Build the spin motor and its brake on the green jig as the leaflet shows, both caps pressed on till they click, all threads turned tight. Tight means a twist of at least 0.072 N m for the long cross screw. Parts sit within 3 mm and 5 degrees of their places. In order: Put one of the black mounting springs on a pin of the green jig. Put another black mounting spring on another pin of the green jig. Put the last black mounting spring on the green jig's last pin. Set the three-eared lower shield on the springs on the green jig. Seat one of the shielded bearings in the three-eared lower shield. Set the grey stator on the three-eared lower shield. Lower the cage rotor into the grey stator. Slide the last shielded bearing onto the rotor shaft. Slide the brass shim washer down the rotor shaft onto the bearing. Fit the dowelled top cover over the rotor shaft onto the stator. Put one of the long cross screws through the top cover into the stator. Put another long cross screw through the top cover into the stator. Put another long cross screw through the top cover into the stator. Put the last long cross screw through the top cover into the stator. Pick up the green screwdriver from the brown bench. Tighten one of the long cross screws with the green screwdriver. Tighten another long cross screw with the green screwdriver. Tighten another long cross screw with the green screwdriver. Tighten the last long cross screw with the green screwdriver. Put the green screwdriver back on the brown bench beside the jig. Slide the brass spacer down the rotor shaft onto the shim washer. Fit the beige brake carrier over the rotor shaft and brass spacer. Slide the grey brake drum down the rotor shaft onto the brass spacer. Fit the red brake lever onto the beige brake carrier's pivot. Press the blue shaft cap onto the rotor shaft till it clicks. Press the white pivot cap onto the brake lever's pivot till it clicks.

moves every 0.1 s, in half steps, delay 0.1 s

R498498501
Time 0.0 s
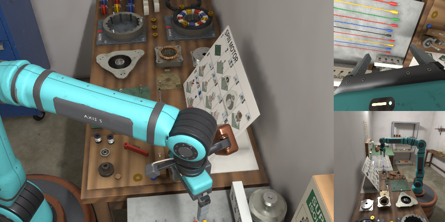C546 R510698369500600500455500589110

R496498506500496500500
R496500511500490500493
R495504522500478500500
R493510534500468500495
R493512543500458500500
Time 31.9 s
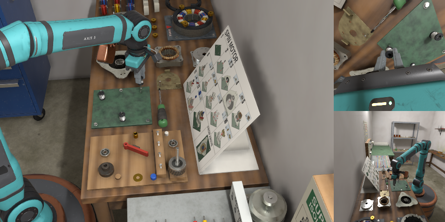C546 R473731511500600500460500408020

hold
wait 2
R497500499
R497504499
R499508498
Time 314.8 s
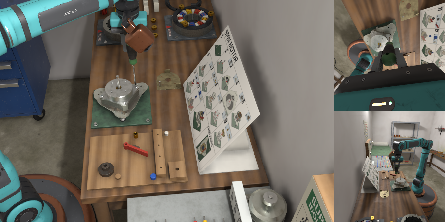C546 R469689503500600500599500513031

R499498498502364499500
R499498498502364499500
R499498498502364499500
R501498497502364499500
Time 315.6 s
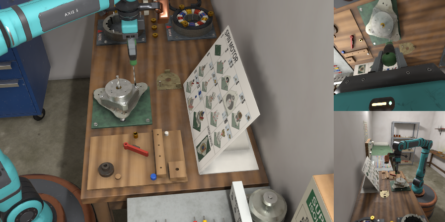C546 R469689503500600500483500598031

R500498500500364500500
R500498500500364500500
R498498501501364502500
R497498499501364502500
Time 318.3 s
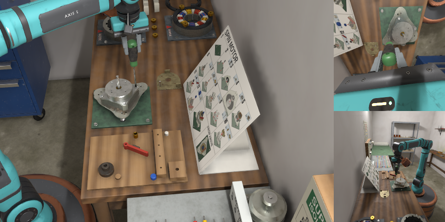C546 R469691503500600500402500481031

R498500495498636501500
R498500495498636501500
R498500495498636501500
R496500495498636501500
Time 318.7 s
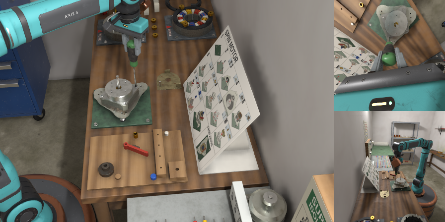C546 R470691503500600501418500558031

R496500495498632501500
R499498498500486500500
hold
hold
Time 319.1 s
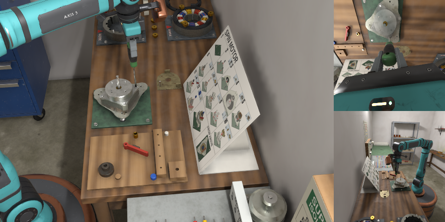C546 R469691502500600501471499596031

hold
hold
hold
R497492499500506500500
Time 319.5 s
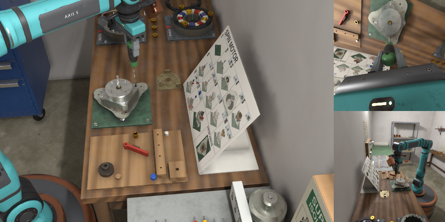C546 R470691502500600501443499582031

R497486499500514500500
R497476499
R497470499500502500500
R499478498500466500500
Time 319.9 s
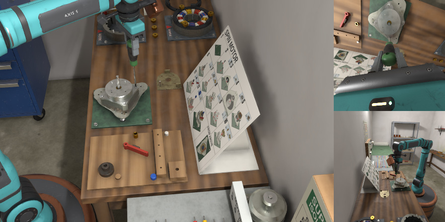C546 R469690502500600501447499585031

R500486500500430500500
R500494500500404500500
R498496501502402499500
R497498499502430499500
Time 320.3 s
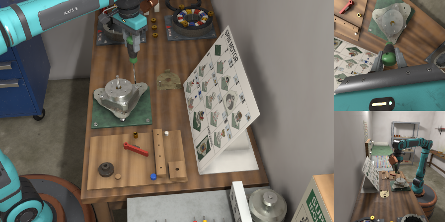C546 R470687503500600500423500564031

hold
R499498498500488500500
hold
R499496498
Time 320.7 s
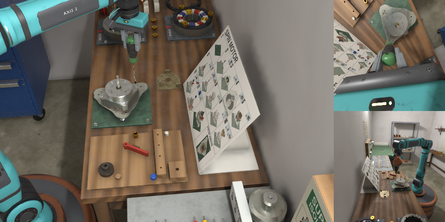C546 R469687503500600501407500538031

hold
hold
hold
R497478499
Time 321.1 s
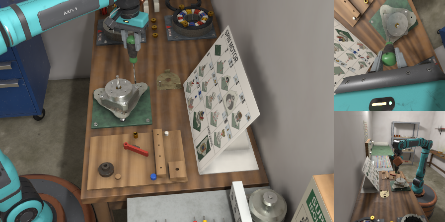C546 R470687503500600501407500537031

R499456498500498500500
R507432497506492499500
R517426494513486499500
R529456491521476497500
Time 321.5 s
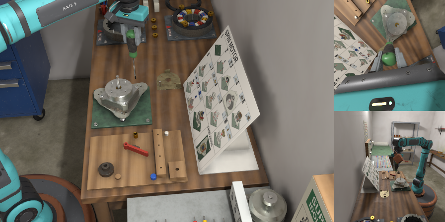C546 R470680503500600503406499535031

R536498488527470497500
R543536488531466497500
R543552488533464496500
R543556488533464496500
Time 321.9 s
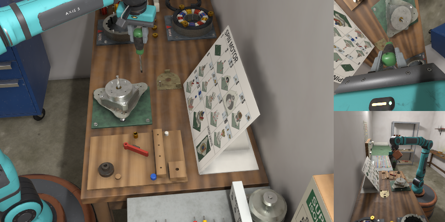C546 R477680501499598518402496518031

R543558488532464494500
R542556486533464496500
R542560486531464497500
R538572487529466496500
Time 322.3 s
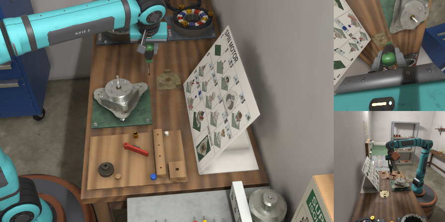C546 R484690499495593537400497495031

R533584490525472498500
R521582493516482497500
R511570495508490499500
R501550497
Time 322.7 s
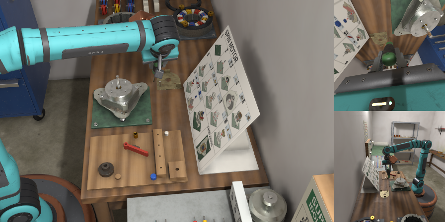C546 R490704498490587548402500480031

R499536498
R497530499
R497526499
R497516499
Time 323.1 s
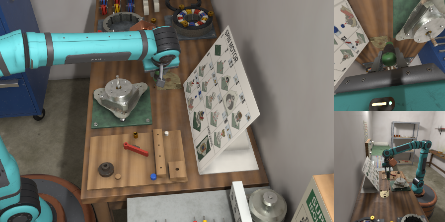C546 R490711498489587548402500478031

hold
hold
hold
R500508485496500500506
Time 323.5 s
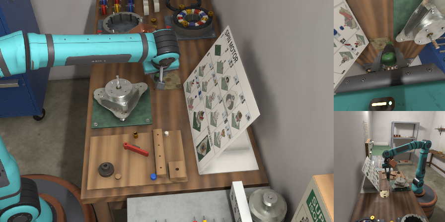C546 R490713498489587548402500478031

R503520468488500499500
R508540444478500495500
R511560427468500492500
R513576422461500491500
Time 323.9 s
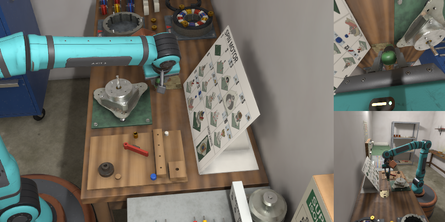C546 R491717492491590542402500478031

R512588424457500491500
R513594435457500491500
R509598446457500491500
R506588460464500492500
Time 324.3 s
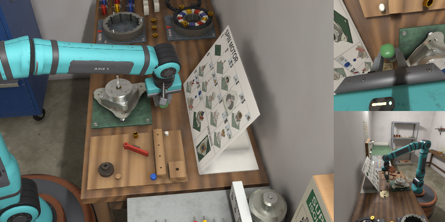C546 R493732480495598520402500478031

R505574472468500492500
R503556483475500494500
R501542488482500495500
R499524494
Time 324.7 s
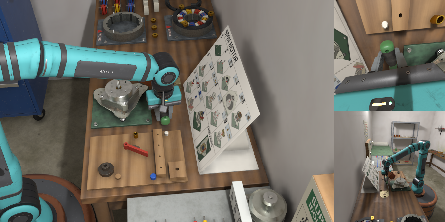C546 R495744475500600503402500479032

hold
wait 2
R499498498500500500500
hold
hold
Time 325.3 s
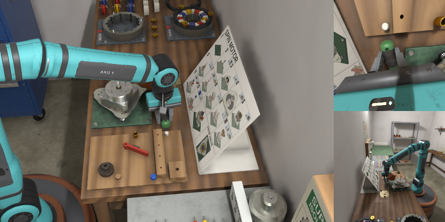C546 R495746475501600501402501479031

R498496501
R498498501500500500510
hold
hold
hold
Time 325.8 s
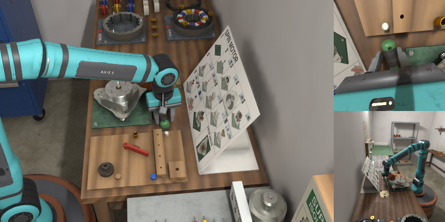C546 R495747475501600501402501478041

hold
hold
R497480499498500501500
R497458499
R497420497
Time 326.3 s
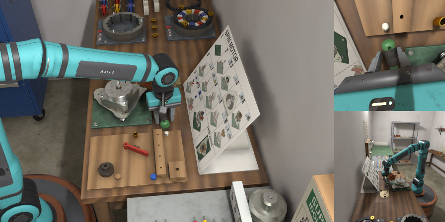C546 R495745475500600500402500478041

R494392496500504500497
R481388487500516500500
R465404476500530500500
R452438467500542500500
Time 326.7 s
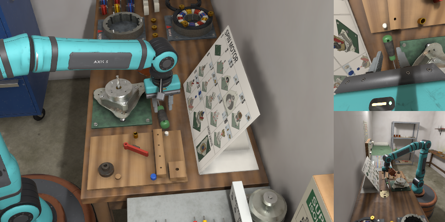C546 R493729474500600500401500483038

R449464464500548500495
R446482463498548501500
R448486462498548501500
R445488461500548500500
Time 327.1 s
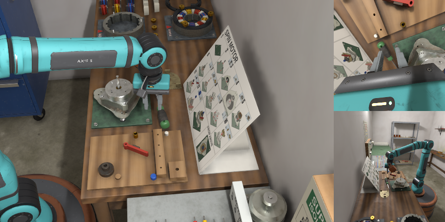C546 R485723467500600500401500511033

R445488461500550500496
R445492461500550500500
R449502464500548500500
R456538469500540500500
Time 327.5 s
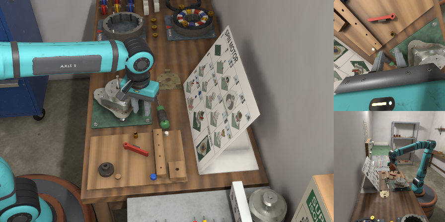C546 R476721461500600500408500539029

R465576476500530500500
R477588484500518500500
R490576491
R494548496
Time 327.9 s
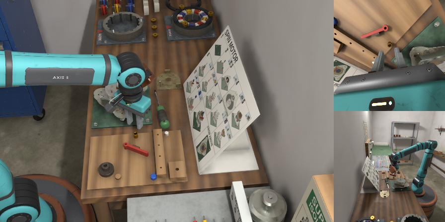C546 R471733457500600500416500554029

R497524499
R497508499
hold
hold
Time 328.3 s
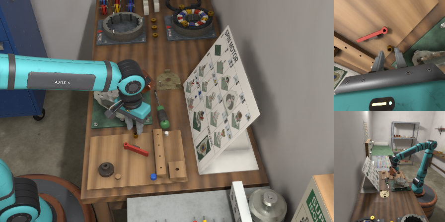C546 R470738457500600500416500555029

hold
R498512501
R499526503
R499538503500502500500
R498538501
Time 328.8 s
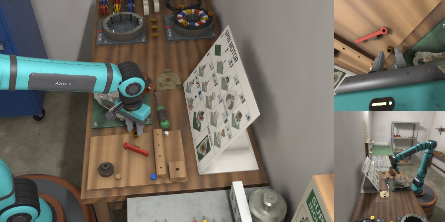C546 R470740457500600500416500555029

R497528499
hold
hold
hold
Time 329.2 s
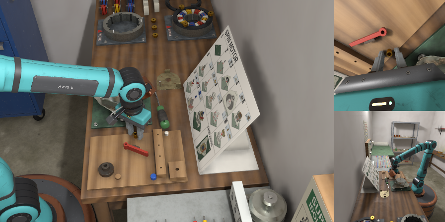C546 R470745457500600500417500555029

R498498501499500498479
hold
hold
R499498498500500500500
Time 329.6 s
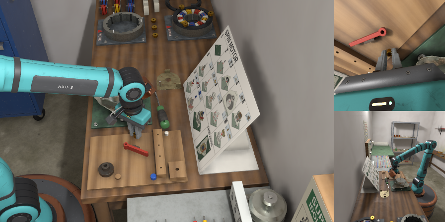C546 R470745457501600500417501555014

hold
hold
hold
R498480501
R497460503
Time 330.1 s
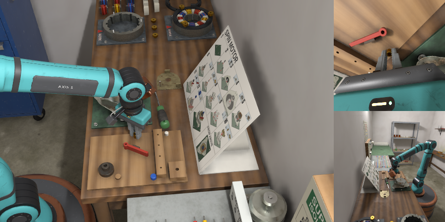C546 R470745457500600500417500555014

R492428517501506497500
R485404531505512496500
R475392553508520492500
R470392570509526490500
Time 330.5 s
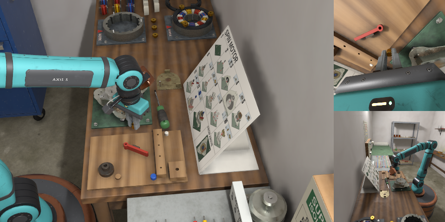C546 R469733460502600501419501559014

R467400583510530489500
R463404589512532488500
R463406589514532487500
R461406590514534487500
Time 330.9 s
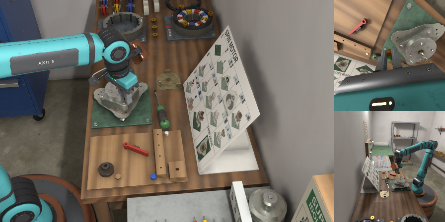C546 R463716474509599505431503572014

R462408591514534487500
R462416591512534488500
R467460583512530488500
R471510568510526489500
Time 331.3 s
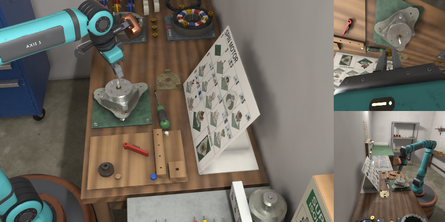C546 R457701489518598510447502585014

R480544544
R488550523505508496500
R494538507
R498522501
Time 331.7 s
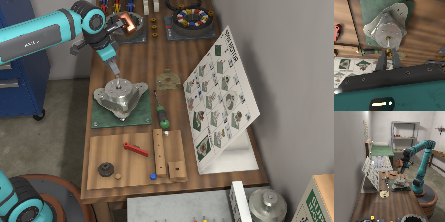C546 R454707497524597511455501589014

R499510498500500500500
hold
R499500498
hold
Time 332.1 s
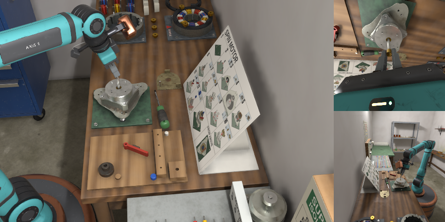C546 R454710497523597511455500589014

hold
R497500499
R497504499
R497506499
R499506498
R499504498
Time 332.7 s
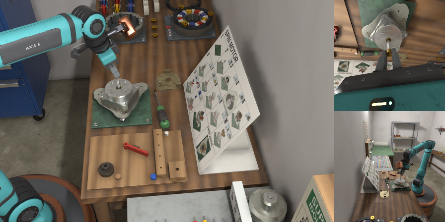C546 R454711497524597511455500589014

hold
R500500500499500503500
R503498501498500505500
R505498502496500511500
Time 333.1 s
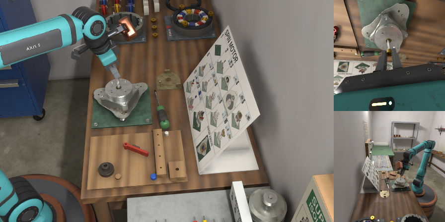C546 R454711497523597511455500589014

R505500502492500517500
R503500501490500522500
R501500502488500523500
R500500500488500523500
